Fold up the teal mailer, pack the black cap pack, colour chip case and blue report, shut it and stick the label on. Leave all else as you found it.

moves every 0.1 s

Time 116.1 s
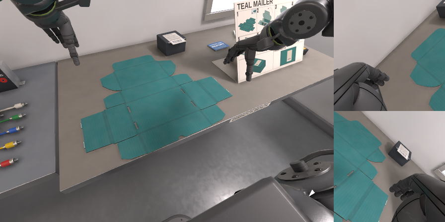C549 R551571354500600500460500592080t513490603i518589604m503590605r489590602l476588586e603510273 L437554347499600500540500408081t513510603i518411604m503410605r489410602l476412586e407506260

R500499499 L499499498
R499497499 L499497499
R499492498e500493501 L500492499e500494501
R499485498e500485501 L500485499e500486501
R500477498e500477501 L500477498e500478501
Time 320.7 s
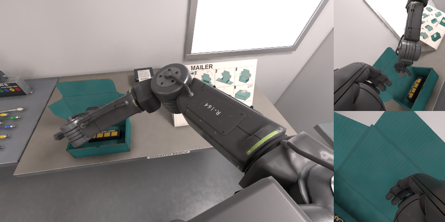C549 R428626347494596529485471594049t512509605i518570605m503570605r489570602l477572592e504561323 L398582276510596524465526410062t513498605i518424605m503423605r489423602l477422591e384552171

R552461498496489496500t500497500i500502500m500503500r500503500l500502500e546440522
R558465503496486496500t500498500e559449521
R560468504495484496500t500497500i500502500m500502500r500503500e568460518
R561469506495484496500m500502500e573464512
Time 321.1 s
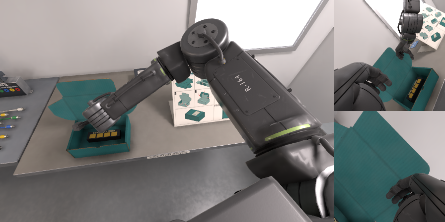C549 R446614347494597524469475592053t512506605i518572605m503573605r489573602l477575592e522542331 L398582276510596524465526410062t513498605i518424605m503423605r489423602l477422591e384552171

R561470506495484496500t500498500i500503500m500502500r500502500l500502500e578470506
R560470509495483497500t500498500m500502500r500502500e580474499
R560472512495483497500t500497500i500503500m500503500r500503500l500503499e582479492
R560473516495483497500e581486486
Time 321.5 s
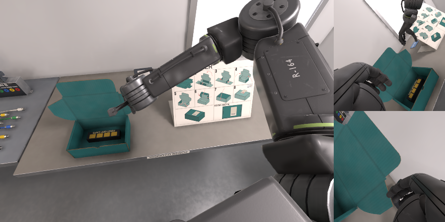C549 R463605349493598518453480586058t512504605i518575605m503575605r489575603l477577591e549533331 L398582276510596524465526410062t513498605i518424605m503423605r489423602l477422591e384552171

R560475519495483497500t500497500i500502500m500502500r500502500l500502499e581497481
R559476522495483497500i500502500m500502500r500502500l500502499e578507477
R558477526496483497500t500497500i500503500m500503500r500503500l500503499e568513475
R556478529496483497500e558517475
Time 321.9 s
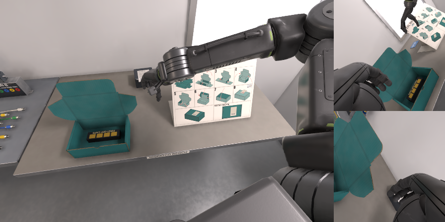C549 R486596357494599511434488574064t512501605i518578605m503578605r489579603l477579590e576534324 L397582276510596524465526410062t513498605i518424605m503423605r489423602l477422591e383552171

R555479532496484497500t500497500i500503500m500503500r500503500e548517476
R554481533496484497500l500501500
R554482534496483497500t500497500i500502500m500503500r500503500l500502499
R554482534497483497500m500502500
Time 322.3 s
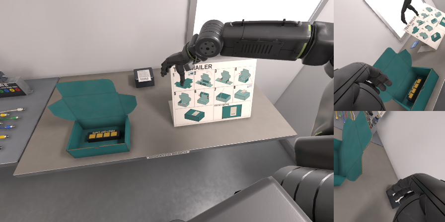C549 R505589368496600505420494560071t512497605i518581605m503581605r489582603l477581589e590539316 L397582276510596524465526410062t513498605i518424605m503423605r489423602l477422591e383552171

R550483532497484498500
R535488521498489499500
R518494510499494499500
hold
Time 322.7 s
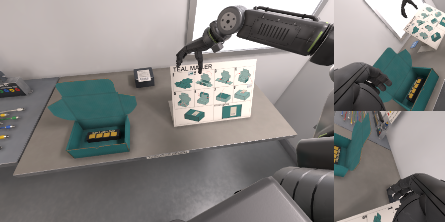C549 R518585377497600501412497548073t512496605i518582605m503582605r489583603l477582589e593542314 L397582276510597524465526410062t513498605i518424605m503423605r489423602l477422591e383552171

hold
hold
R500499498
hold
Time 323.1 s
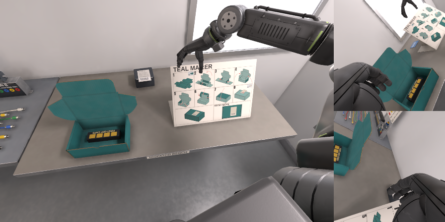C549 R518584377497600501412497548073t512496605i518582605m503582605r489583603l477582589e593542314 L397582276510597524465526410062t513498605i518424605m503423605r489423602l477422591e383552171

B501499500
B504494501
B508486501
B513477502
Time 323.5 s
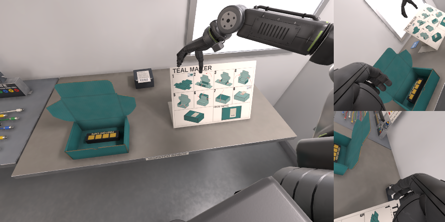C549 R519584378498600502412497548073t512496605i518582605m503582605r489583603l477582589e593542315 L398582276510596525465527410062t513498605i518424605m503423605r489423602l477422591e384552172

B517469502
B521462503
B525456503
B528450503
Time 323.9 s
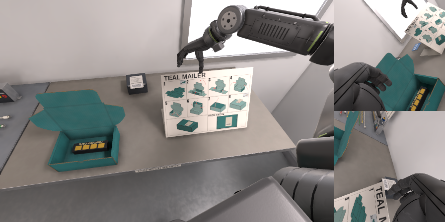C549 R518584377497600501412497548073t512496605i518582605m503582605r489583603l477582589e591542312 L397582276510596524465526410062t513498605i518424605m503423605r489423602l477422591e381552170

B530446504
B533442504
B535439504
B536437504
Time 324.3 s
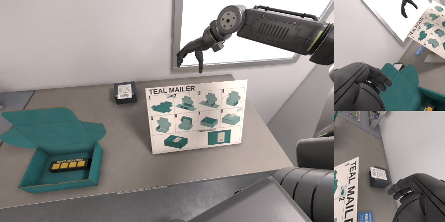C549 R518584377498600501412497548073t512496605i518582605m503582605r489583603l477582589e591542312 L397582276510596524465526410062t513498605i518424605m503423605r489423602l477422591e381552169

B536436505
B536436505
B535438504
B533440504
